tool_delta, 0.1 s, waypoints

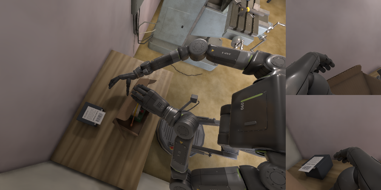R -73 753 290, -36 48 -80, -93 -27 26, 96, tips 15 -11 123, 21 106 124, 4 106 125, -12 107 122, -28 105 102. L 58 536 197, -39 78 49, 71 59 -38, 72, tips 15 -3 124, 21 -90 125, 4 -90 125, -13 -91 122, -28 -92 108. Base. Camera 869, 9 94 33, 100 -10 0

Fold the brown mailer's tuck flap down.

R500500500500499500500t501497499i500499500m500500500r499500500l501501500 L499544504500500498499t501499500i500500500m500500500r500500500l500500500 B500500500
